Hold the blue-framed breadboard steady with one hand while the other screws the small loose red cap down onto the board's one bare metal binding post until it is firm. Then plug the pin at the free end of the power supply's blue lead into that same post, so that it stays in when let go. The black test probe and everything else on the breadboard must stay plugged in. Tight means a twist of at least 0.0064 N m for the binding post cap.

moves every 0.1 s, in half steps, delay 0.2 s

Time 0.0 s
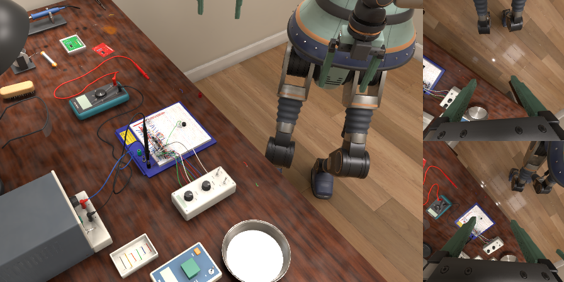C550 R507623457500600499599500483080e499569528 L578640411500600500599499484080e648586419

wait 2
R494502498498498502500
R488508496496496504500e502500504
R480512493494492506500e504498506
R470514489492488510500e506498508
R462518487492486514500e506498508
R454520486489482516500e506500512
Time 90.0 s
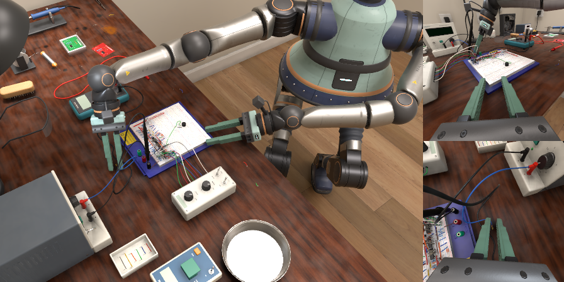C550 R442698392509585448402498480014e491656468 L501696419404529493493501600036e628670426

R498488506504496504500
R500490510508494506500
R500494512510492510500
R498498512512488512500
R496502514516488513500
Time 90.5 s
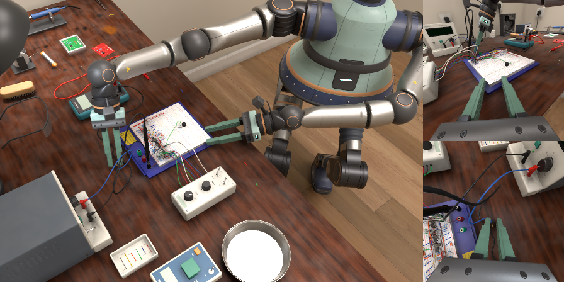C550 R442695394506588452403493475014e490655470 L501696419404529493493501600036e628670426

R496504508516488513500
R498506504514488512500
R498508500512488512500
R500510496510490510500
R500510494510494508500
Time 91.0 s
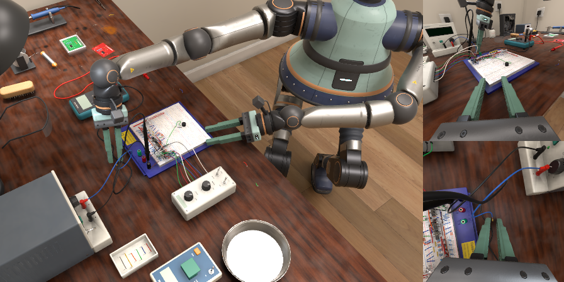C550 R441695397500593464408486463014e492652466 L501696419404529493493501600036e628670426

R500508496508496506500
R500508496504496504500
hold
hold
hold
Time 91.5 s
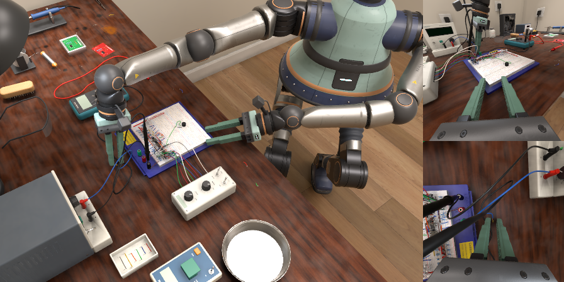C550 R441697396496595469411483458014e493652464 L501696419404529493493501600036e628670426

hold
hold
R500504498
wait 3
R500506496
R500508492502498500500
R502510490
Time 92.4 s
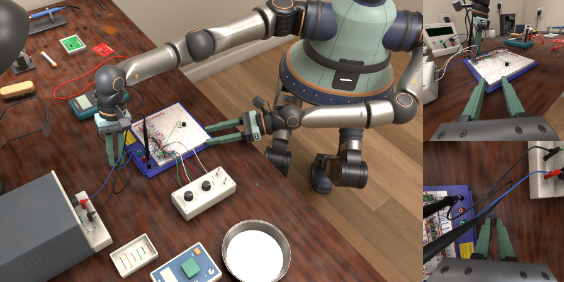C550 R442697396496595469411483458014e493652464 L501696419404529493493501600036e628670426

R502508490
R498512494
R500510496
R500508496
hold
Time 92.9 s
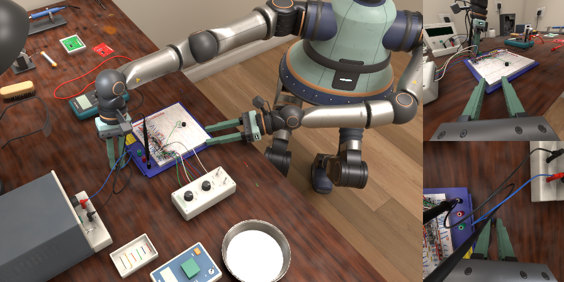C550 R442699394496595470411483457014e496651461 L501696419404529493493501600036e628670426

hold
R500508496
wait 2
R502508496500502498500
R504508496500504496500
R506508496502504494500
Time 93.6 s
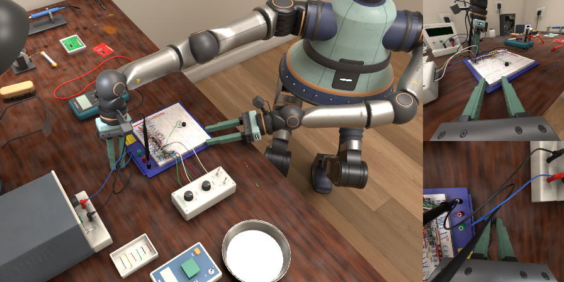C550 R442699394496595470411483457013e496651461 L501696419404529493493501600036e628670426

R508508496502504494500
R508508496e498504500
Re490516510
hold
hold
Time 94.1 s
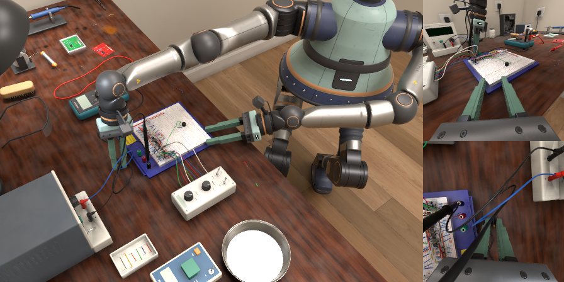C550 R444699394498596471409486460013e497650459 L501696419404529493493501600036e628670426

hold
hold
hold
hold
R502508498500500498487
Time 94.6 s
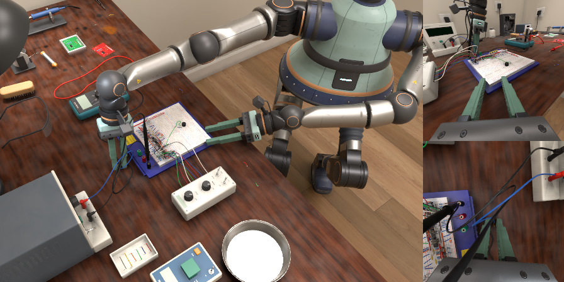C550 R444699394498596471409486460013e496650460 L501696419404529493493501600036e628670426

hold
hold
R498508498
hold
hold
hold
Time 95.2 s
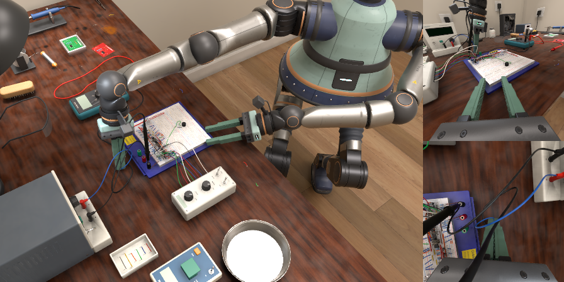C550 R444699394498596471409486460001e496651460 L501696419404529493493501600036e628670426

hold
R496492502500502498500
R496476506496502496500
R496472508488502492500
R496480510480504485500
R498484508475504481500
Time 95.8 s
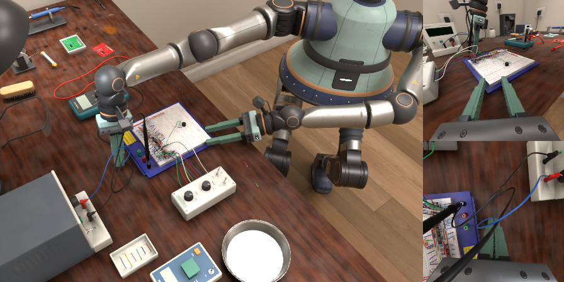C550 R444695395501594467409487462001e494651463 L501696419404529493493501600036e628670426

R500486508471502477500
R504488506469502477500
R506490506469500479500
R506490506469498481500
R508490502469496481500
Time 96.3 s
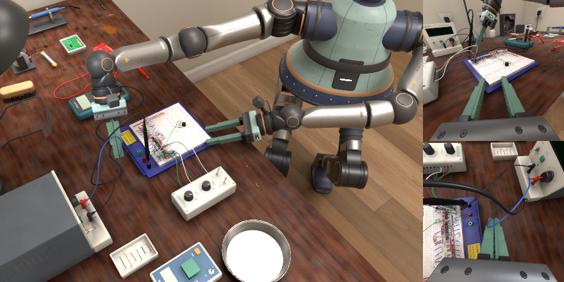C550 R444690397517580443406495466001e487659477 L501696419404529493493501600036e628670426

R510492502473496483500
R510494500478496487500
R506498500482496491500
R504502498488498494500
hold
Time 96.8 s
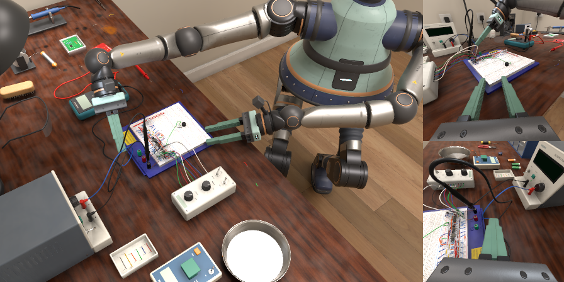C550 R447687398528562427407499463000e484665486 L501696419404529493493501600036e628670426

hold
hold
hold
hold
R496506498504502502513
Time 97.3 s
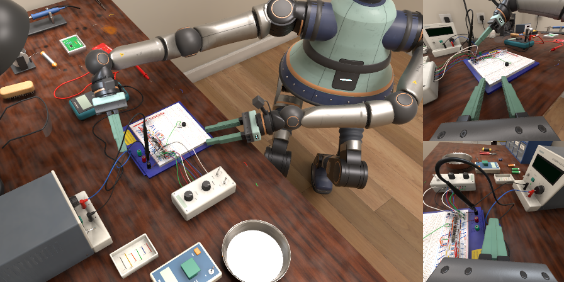C550 R447687398529560425407499464000e484665486 L501696419404529493493501600036e628670426

R490508498510504506500
R486508500516506511500
R482512497520508511500
R478516497524510513500
R476518497528512515500
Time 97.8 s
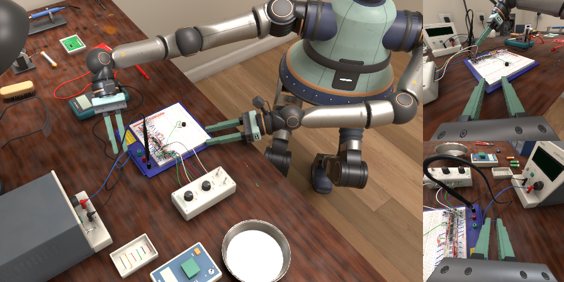C550 R444688398522569431406497467013e485663484 L501696419404529493493501600036e628670426

R474518497527512517500
R476518495525510517500
R476518495524510515500
R478518497522508513500
R480516497518506511500
